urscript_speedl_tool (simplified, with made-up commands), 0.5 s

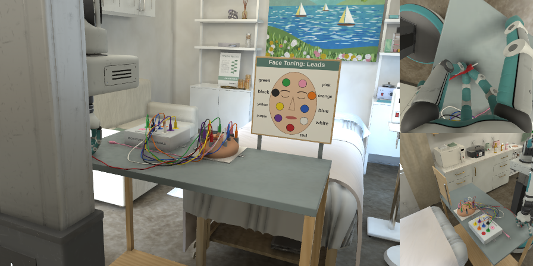R -412 415 1276, 1 100 0, 79 -1 61, 9, tips 0 -13 146, 98 -32 140, 7 10 146, -7 10 146, -98 -32 140. Base. Camera 430, 1 25 97, 100 -3 0

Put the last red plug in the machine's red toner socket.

speedl(in_tool([0.015, 0.046, -0.114, -0.01, -0.07, -0.46]), a=5)
rq_move(255)
set_thumb([0.000, 0.001, -0.003])
set_index([-0.012, 0.004, 0.007])
set_middle([0.000, -0.002, -0.002])
set_ring([0.001, -0.003, -0.002])
set_little([0.017, 0.006, 0.009])
set_base([0.000, 0.000, 0.000])
